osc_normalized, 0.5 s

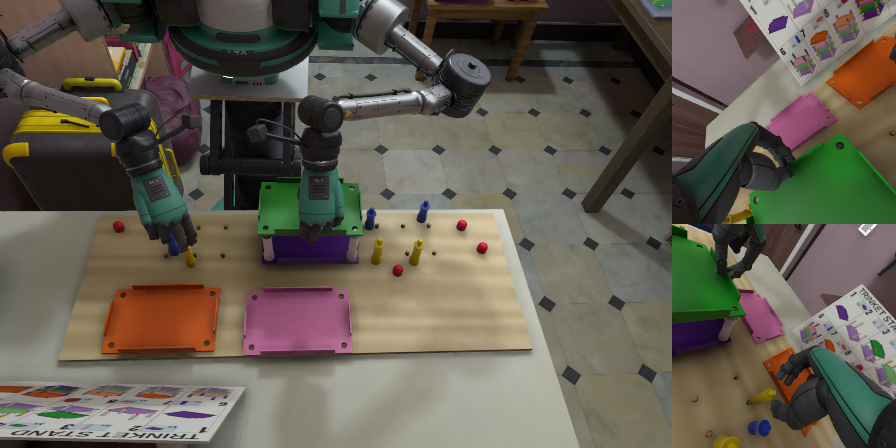R 488 -82 110, 1 0 -100, 86 51 1, 28, tips 15 25 124, 24 69 126, 6 69 125, -10 40 66, -21 39 59. L 489 157 133, -15 1 -99, -99 -2 15, 0, tips 16 -41 125, 24 -53 125, 9 -53 125, -10 -43 56, -22 -42 51. Camera 1029 158 862, -60 5 -80, 1 100 5

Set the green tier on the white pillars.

[0.000, 0.000, 0.000, 0.000, 0.000, 0.000, 0.40, 0.000, 0.000, 0.000, 0.000, 0.000, 0.000, 0.000, 0.000, 0.000, 0.000, 0.000, 0.000, 0.000, 0.000, 0.000, 0.002, 0.003, -0.078, 0.000, 0.000, 0.000, 1.00, 0.000, 0.000, 0.000, 0.000, 0.000, 0.000, 0.000, 0.000, 0.000, 0.000, 0.000, 0.000, 0.000, 0.000, 0.000]
